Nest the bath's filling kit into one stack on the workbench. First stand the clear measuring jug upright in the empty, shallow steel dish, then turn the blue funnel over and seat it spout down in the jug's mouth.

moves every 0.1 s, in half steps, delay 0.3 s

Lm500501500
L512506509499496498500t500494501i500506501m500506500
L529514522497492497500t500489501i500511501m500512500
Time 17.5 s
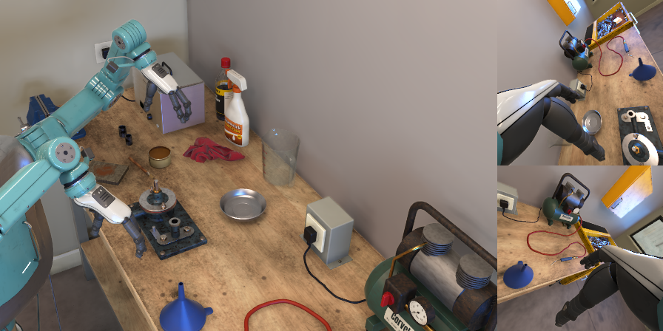C537 R436728484500600500591500458096t515488623i521606624m504606625e372697436 L449723602500600500410500543096t515512623i521394624m504394625e398732645

L550524538493486494500t500489501i500512501m500512500
L567532551492482492500t500487500i500512500m500512500
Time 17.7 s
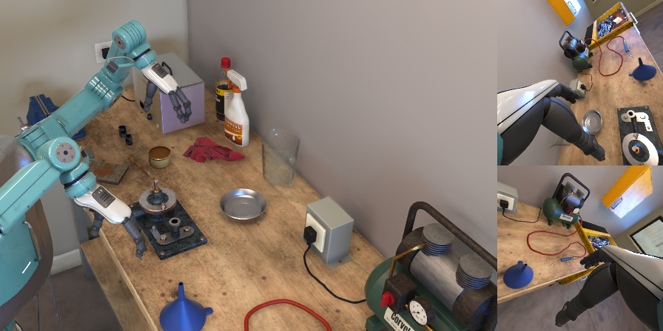C537 R436728484500600500591500458096t515488623i521606624m504606625e372697436 L449723602500600500409500542096t515512623i521394624m504394625e398732645

L578538558492480490500t500488500i500511500m500512500
L579540561493478488500t500488500i500511500m500512500
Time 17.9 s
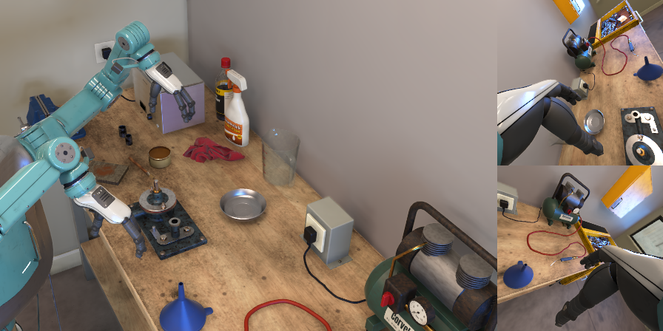C537 R436728484500600500591500458096t515488623i521606624m504606625e372697436 L453725605501600498408502539087t515504624i521403626m504402625e397733645

Re500500500 L579540561491478487500t500487500i500511500m500512500e493520502
L579540561491478487500t500488500i500512500m500512500
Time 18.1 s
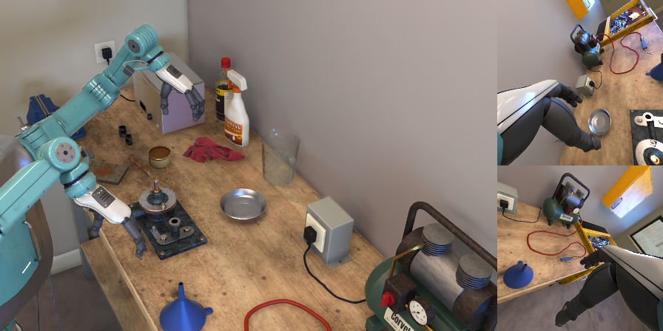C537 R436728484500600500591500458096t515488623i521606624m504606625e372697436 L459727609504600496406505534077t515500624i521408626m504407625e395735646

L579540561491478487500t500494500i500506500m500503500
L579540561492478490500t500492499i500506499m500503499
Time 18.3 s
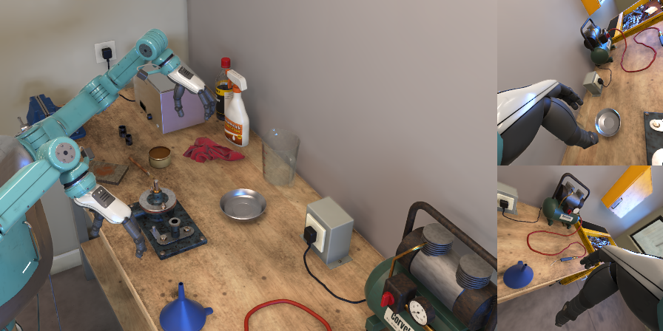C537 R436728484500600500591500458096t515488623i521606624m504606625e372697436 L469733617509599493404511524059t515490624i521416626m504416625e394736647

L580538559493478488500t500501500i500503500m500503500
L581540559491478487500t500497500
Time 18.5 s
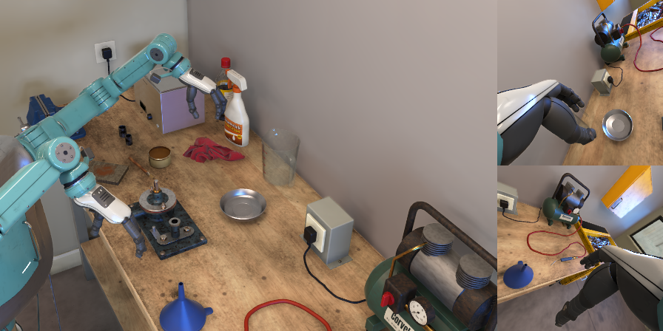C537 R436728484500600500591500458096t515488623i521606624m504606625e372697436 L478737623514599490403515516045t515483624i521424626m504424625e394738647

L580542559491478487500t501489498i500508498m500504499
L580544559491478487500t500498500i500501500m500502500
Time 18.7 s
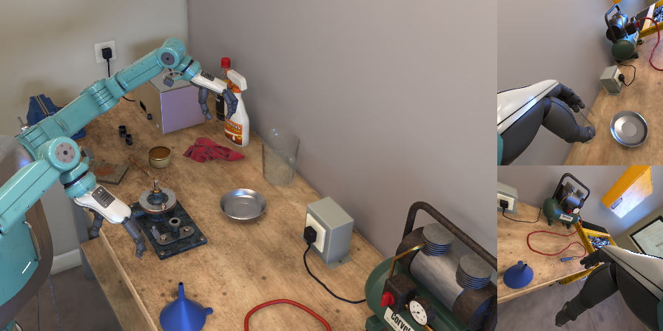C537 R436728484500600500591500458096t515488623i521606624m504606625e372697436 L486741630518598489402519508040t515480624i521426625m504424625e394738646

L578548556491476487500t500493499i500505499m500503499
L577552554493476488500t499505501i500496501m500500501
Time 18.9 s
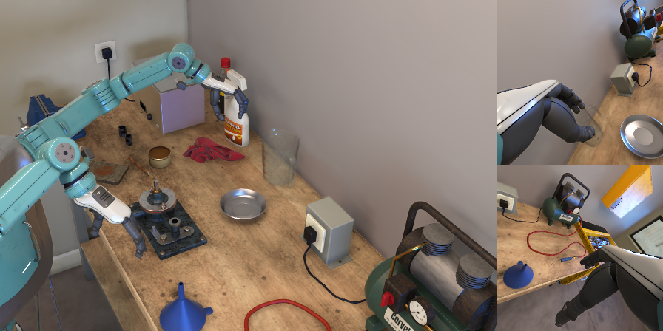C537 R436728484500600500591500458096t515488623i521606624m504606625e372697436 L495745636523596487403523500038t515480624i521427625m504426625e396738646

L568560547493478488500
L558570540490480489500
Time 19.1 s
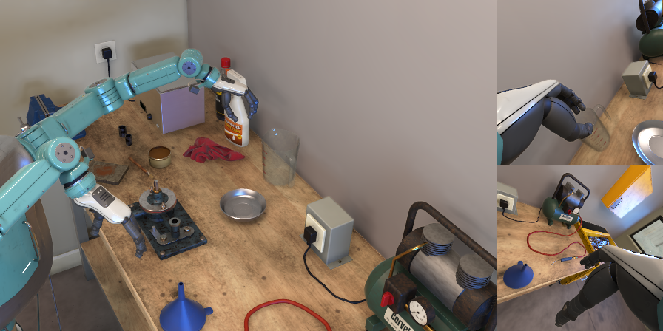C537 R436728484500600500591500458096t515488623i521606624m504606625e372697436 L501749640527595486404526493029t516474623i521432624m504428625e398736645

L536570528492482490500
L515560512494484490500
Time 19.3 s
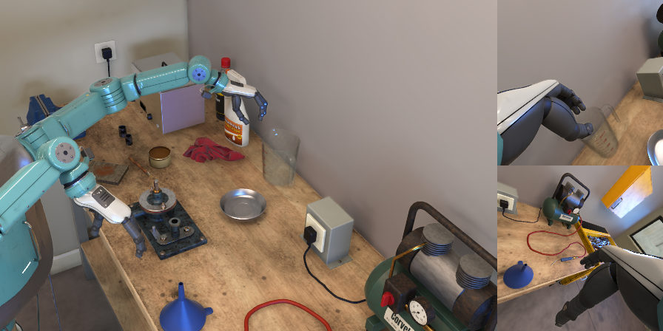C537 R436728484500600500591500458096t515488623i521606624m504606625e372697436 L511756648533593486406530482031t515475624i521430625m504428625e402735643

L504542501
L501522498499496498500
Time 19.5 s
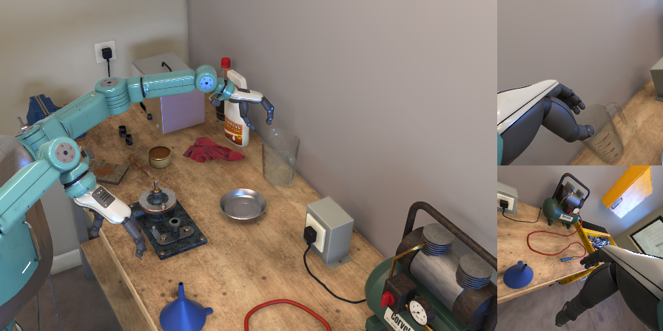C537 R436728484500600500591500458096t515488623i521606624m504606625e372697436 L516762651536592485408532477035t515478624i521428625m504428625e406734641

hold
L500502500
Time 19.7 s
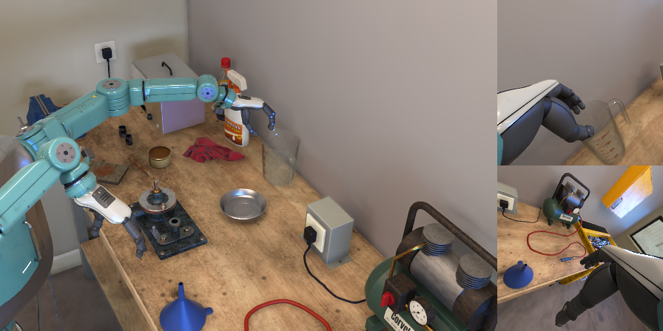C537 R436728484500600500591500458096t515488623i521606624m504606625e372697436 L518769652540590485411535470036t515479624i521428625m504428625e406735641

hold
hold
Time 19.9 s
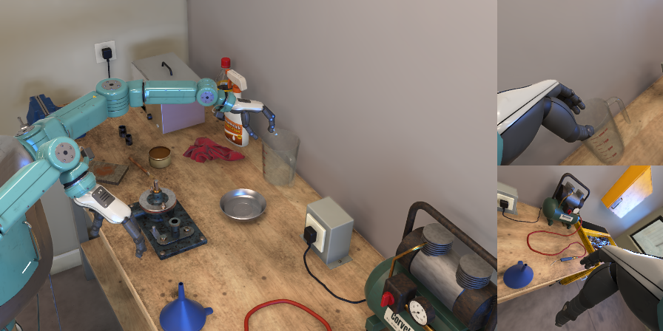C537 R436728484500600500591500458096t515488623i521606624m504606625e372697436 L518771652541590485412535469036t515479624i521428625m504428625e405735641

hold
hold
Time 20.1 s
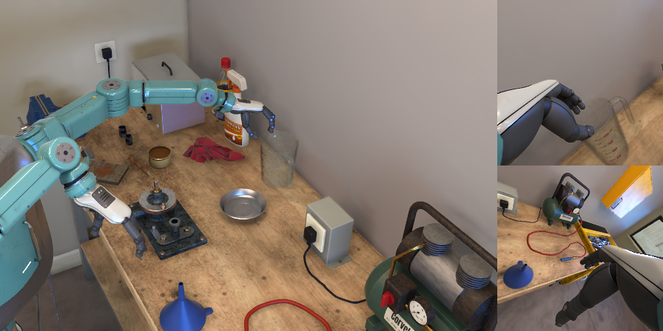C537 R436728484500600500591500458096t515488623i521606624m504606625e372697436 L518771652541590486412535469036t515479624i521428625m504428625e405735641

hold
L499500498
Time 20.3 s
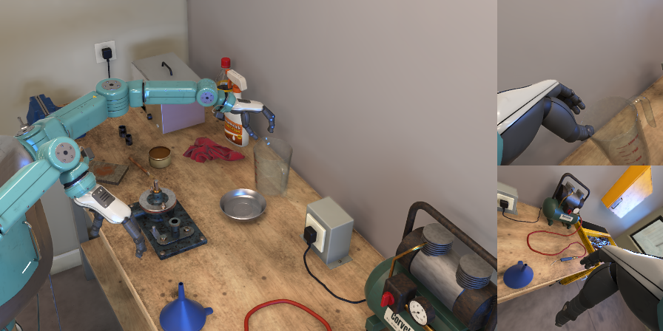C537 R436728484500600500591500458096t515488623i521606624m504606625e372697436 L518771652541590486412535469036t515479624i521428625m504428625e405735641

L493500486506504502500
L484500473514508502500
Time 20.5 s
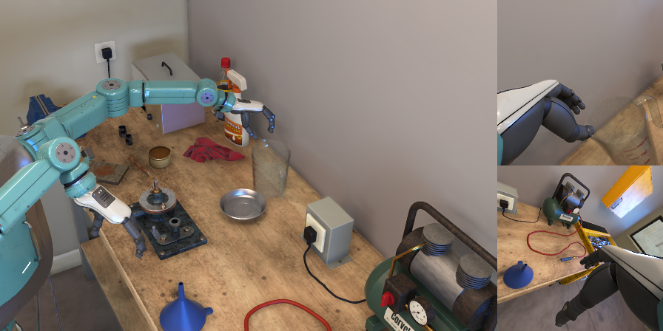C537 R436728484500600500591500458096t515488623i521606624m504606625e372697436 L518771652541590486412535469036t515479624i521428625m504428625e405735641

L476498458524514502500
L470498450528516503500
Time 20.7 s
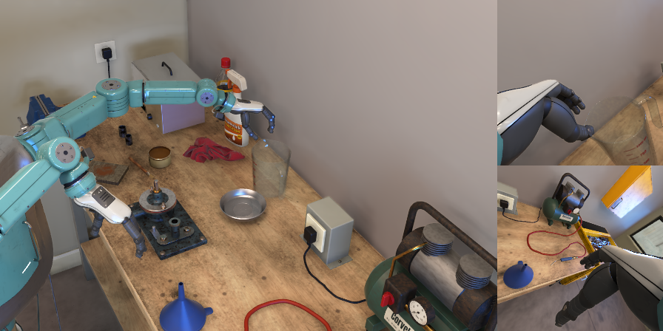C537 R436728484500600500591500458096t515488623i521606624m504606625e372697436 L517771652541590486412535469036t515479624i521428625m504428625e405735641

Re500500500 L473498453526516505500e477524510
L479500463520512503500
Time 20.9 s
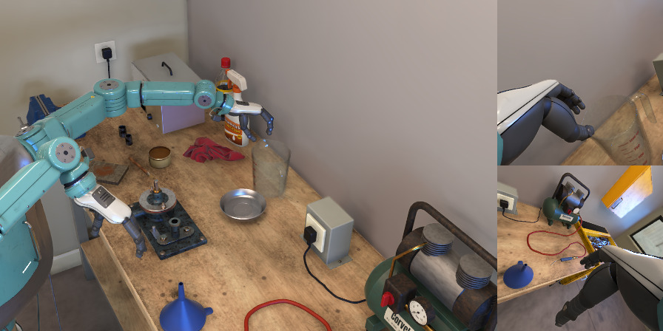C537 R436728484500600500591500458096t515488623i521606624m504606625e372697436 L515771649540591490410536475036t515479624i521428625m504428625e403736642

L488500476512508501500
L492502490506504502500
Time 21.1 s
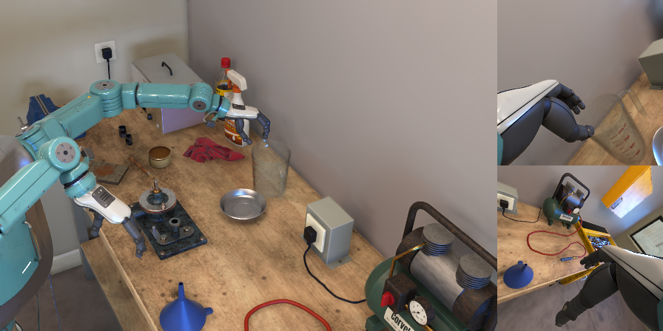C537 R436728484500600500591500458096t515488623i521606624m504606625e372697436 L513771645538592496409537482036t515479624i521428625m504428625e400738644

hold
hold
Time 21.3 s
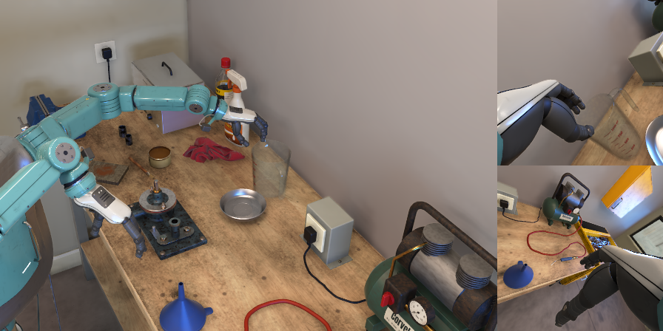C537 R436728484500600500591500458096t515488623i521606624m504606625e372697436 L510771640537593503408537490036t515479624i521428625m504428625e398740645

hold
L499522498t500495500i500504500m500505500
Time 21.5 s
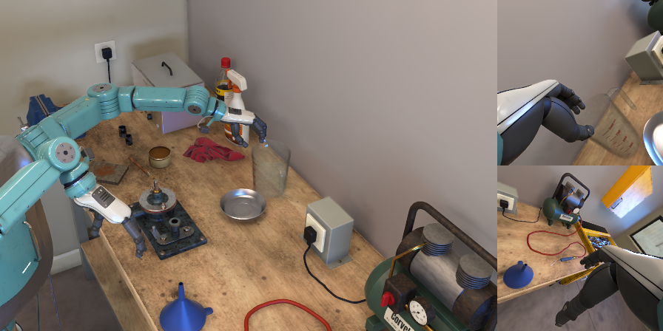C537 R436728484500600500591500458096t515488623i521606624m504606625e372697436 L510771640537593504408537492036t515479624i521428625m504428625e398741645

L499546496
L499560496t500495500i500505500m500505500
L499558498t500496500i500505500m500505500
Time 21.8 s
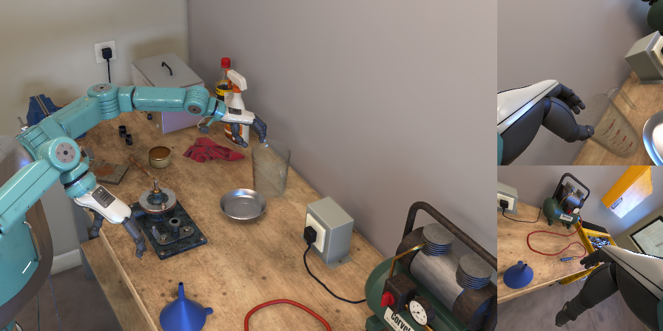C537 R436728484500600500591500458096t515488623i521606624m504606625e372697436 L510771640537593503407537492036t515479624i521428625m504428625e398741645

L499546498t500496500i500504500m500505500
L498532499t500496500i500505500m500505500
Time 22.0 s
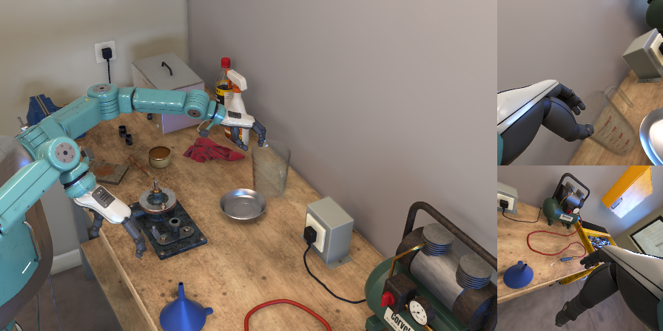C537 R436728484500600500591500458096t515488623i521606624m504606625e372697436 L510775639537593503407537492030t515476624i521430625m504431626e397741645

L500516500t500496500i500505500m500506500
Lt500496500i500505500m500506500
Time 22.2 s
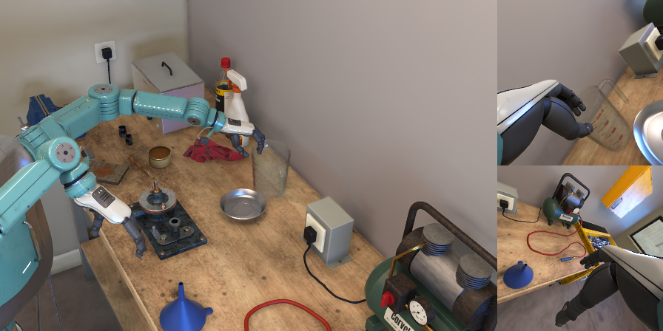C537 R436728484500600500591500458096t515488623i521606624m504606625e372697436 L510780639537593503407537492026t515474624i521432625m504433625e397742645

Lt500496500i500505500m500506500
Lt500496500i500505500m500506500
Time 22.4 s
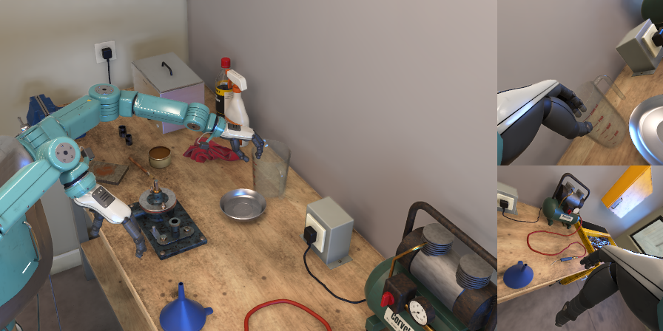C537 R436728484500600500591500458096t515488623i521606624m504606625e372697436 L509785639537593503407537492020t515471624i521436625m504437626e398742645

Lt500496500i500505500m500506500
Lt500496500i500505500m500501499
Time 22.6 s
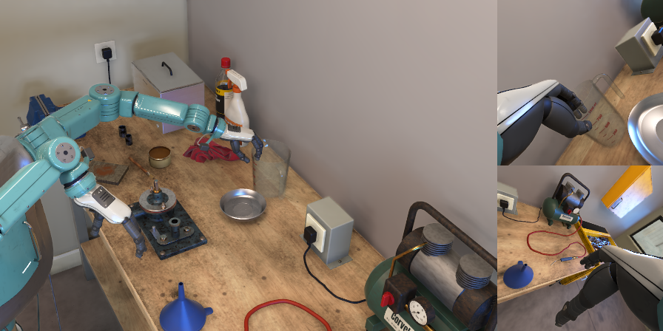C537 R436728484500600500591500458096t515488623i521606624m504606625e372697436 L509786639537593503408537492016t515469624i521438625m504439626e398742645

Lt500496500i500505500
Lt500495500i500505500
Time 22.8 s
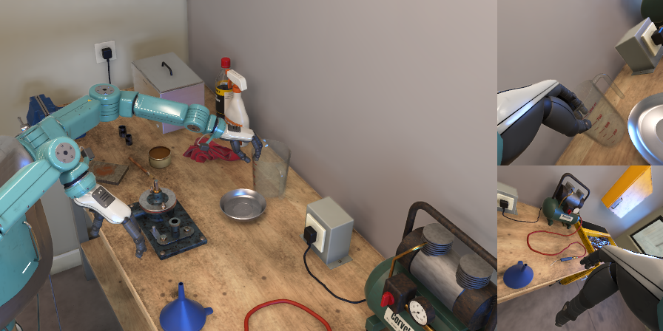C537 R436728484500600500591500458096t515488623i521606624m504606625e372697436 L509786639537593503407537492009t515466624i521442625m504443626e398742645

Lt500496499i500503499m500502500
Lt501487495i499509496m500506498
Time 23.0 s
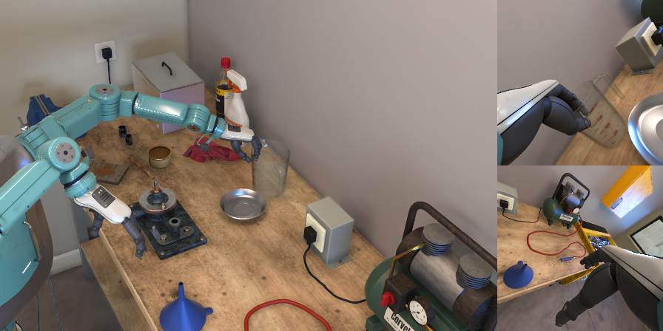C537 R436728484500600500591500458096t515488623i521606624m504606625e372697436 L509786639537593503407537492004t515464624i521444626m504446626e398742645

L500502500t502478490i499515492m500509496
Lt503476489i499516492m500509496
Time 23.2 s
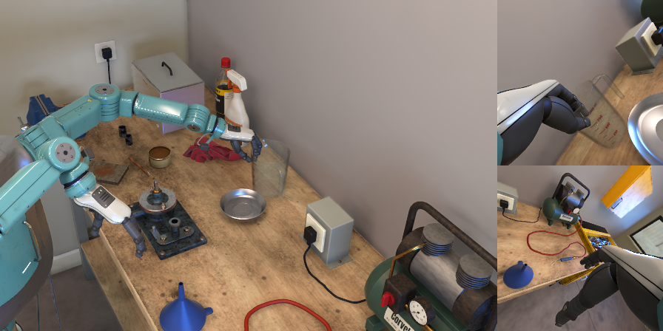C537 R436728484500600500591500458096t515488623i521606624m504606625e372697436 L509786639537593503407537492003t515463625i521446626m504445625e398742645

L500498500t503476489i498516492m501509496
L500488500
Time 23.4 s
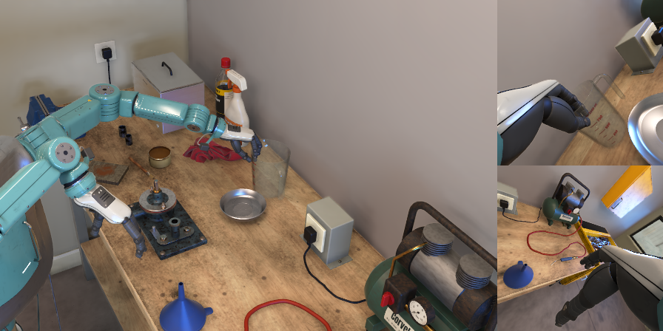C537 R436728484500600500591500458096t515488623i521606624m504606625e372697436 L509786639537593503407537492000t515462624i521447626m504446625e398742645

L500474500500502500500i493512494m501510495
L499454498500506500500
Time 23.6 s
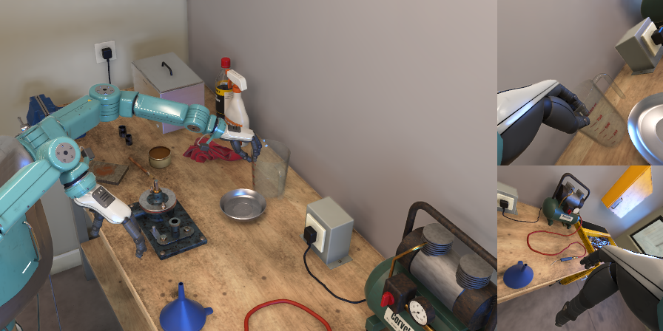C537 R436728484500600500591500458096t515488623i521606624m504606625e372697436 L509786639537593503407537492000t516461624i524448625m504447625e398742645

L495436495501512498500
L482426481499518498500
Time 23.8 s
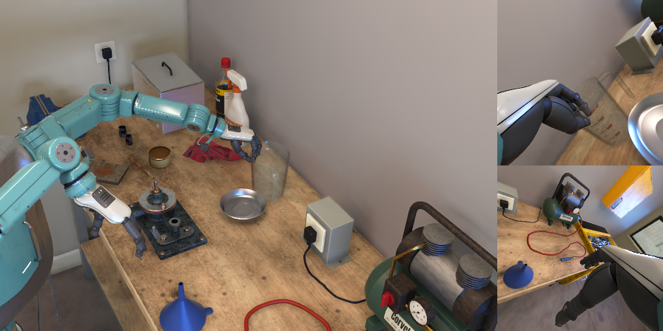C537 R436728484500600500591500458096t515488623i521606624m504606625e372697436 L509785639537593503407537492000t516462624i527451624m505446626e398742645

L467430462498522499500t504476489i495514493m500511494
L451452443500522500500e468520510
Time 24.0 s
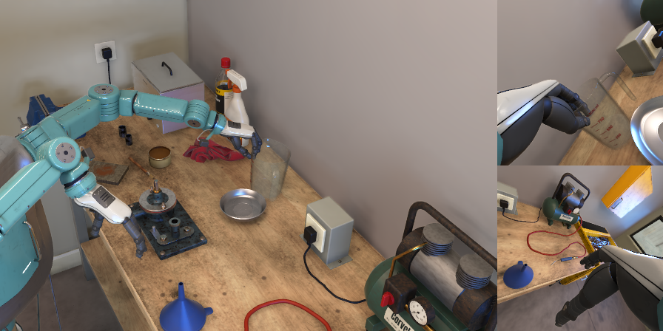C537 R436728484500600500591500458096t515488623i521606624m504606625e372697436 L509781639536593503407536494000t515461624i525450624m505446626e397742645

L440478432500522500500e464522511
L435496427500522500500
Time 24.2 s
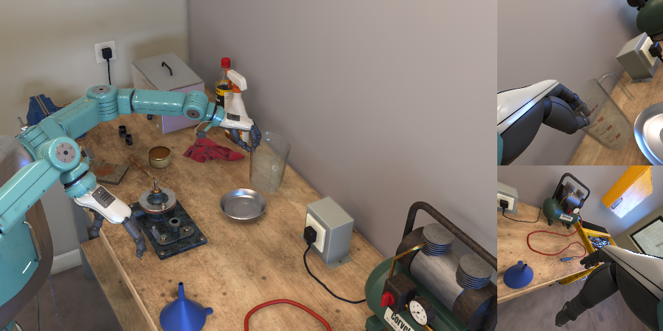C537 R436728484500600500591500458096t515488623i521606624m504606625e372697436 L508774637537593500407537499000t515461624i525449625m505446626e396743645

L437504427500522500500
L453514444498518499500
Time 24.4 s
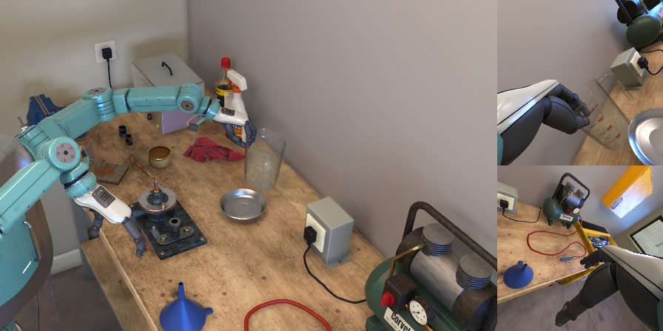C537 R436728484500600500591500458096t515488623i521606624m504606625e372697436 L503768631537593497407537507000t515461624i524449625m505446626e393745646

L470524465498514499500
L486522484
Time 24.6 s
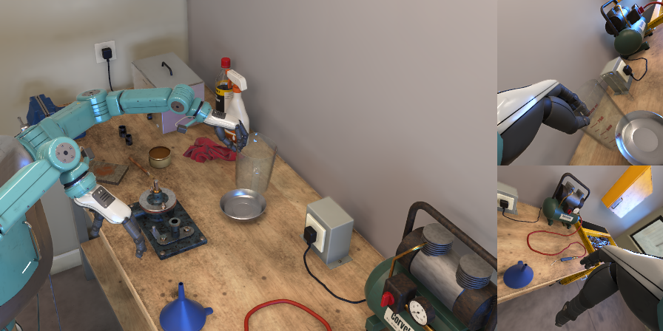C537 R436728484500600500591500458096t515488623i521606624m504606625e372697436 L496767623537593495408537514000t516461624i524449625m505446626e388748648

L495512495
hold
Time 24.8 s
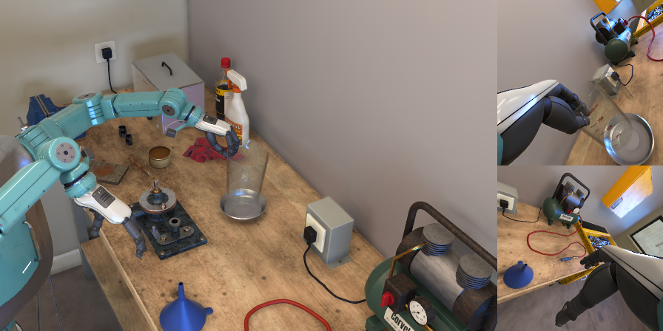C537 R436728484500600500591500458096t515488623i521606624m504606625e372697436 L491768617536593492410537521000t516461624i524449625m505446626e385751648

L500500500500502500500t505477490i496515493m500512494
hold
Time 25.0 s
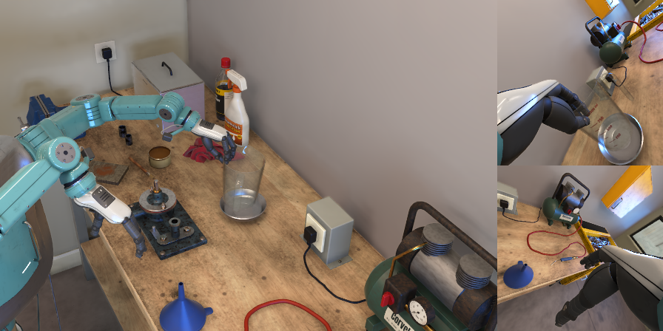C537 R436728484500600500591500458096t515488623i521606624m504606625e372697436 L489771615536593491410537523000t516461624i524449625m505446626e384752648

hold
L499508502499500498500
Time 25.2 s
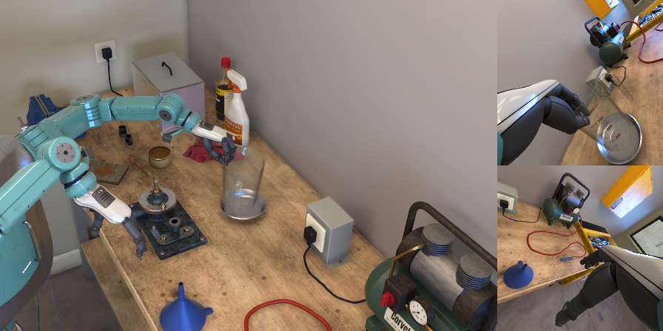C537 R436728484500600500591500458096t515488623i521606624m504606625e372697436 L489772615536593491410537523000t516461624i524449625m505446626e383752648

L501518504497500495500
L502524507496500491500
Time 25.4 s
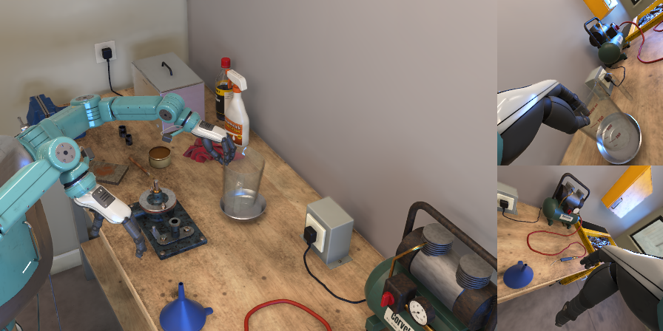C537 R436728484500600500591500458096t515488623i521606624m504606625e372697436 L489772615536593491410537524000t516461624i523448625m506446625e384752648

L502526507497500489500
L500530506498500491500
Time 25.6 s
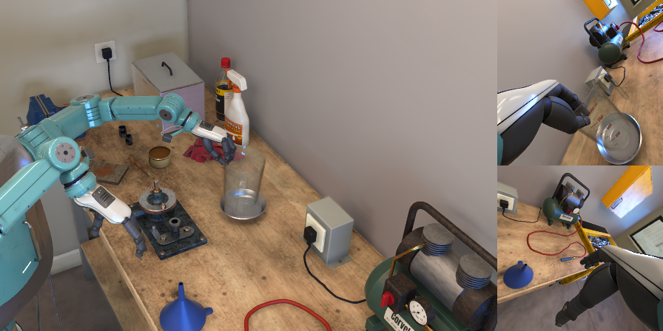C537 R436728484500600500591500458096t515488623i521606624m504606625e372697436 L489772615536593491410537524000t516461624i523448625m506447625e383752648

L501530504
L501524504499500498500
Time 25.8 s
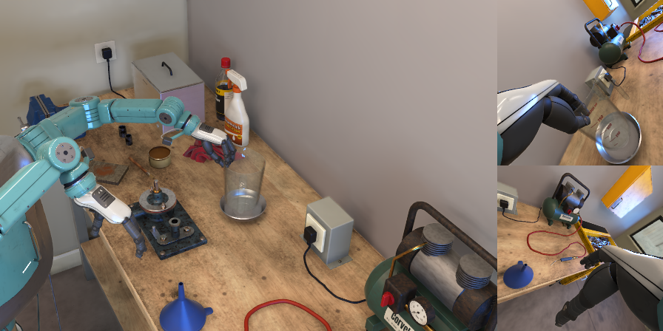C537 R436728484500600500591500458096t515488623i521606624m504606625e372697436 L489775616539592489412540524000t517461624i523448625m506447625e382754648

L499518502e496498501
L498514499
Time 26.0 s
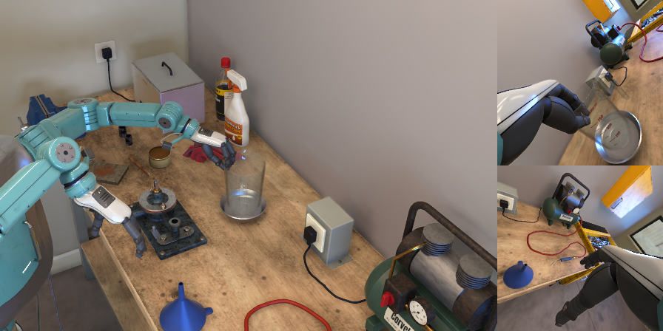C537 R436728484500600500591500458096t515488623i521606624m504606625e372697436 L490778616542590489413543524000t517461624i523448625m506447625e380756648

L499510498501500498500
L500504500
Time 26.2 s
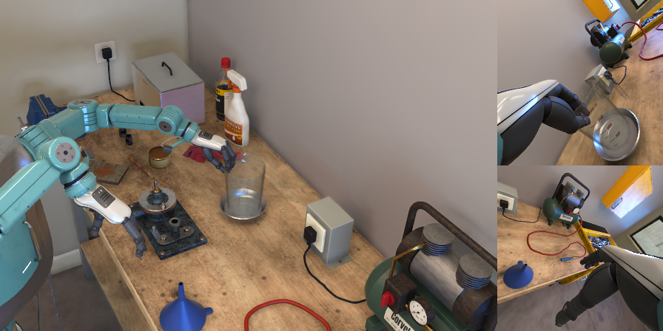C537 R436728484500600500591500458096t515488623i521606624m504606625e372697436 L490780617542590489413544524000t517461624i523448625m506447625e380756648

hold
hold
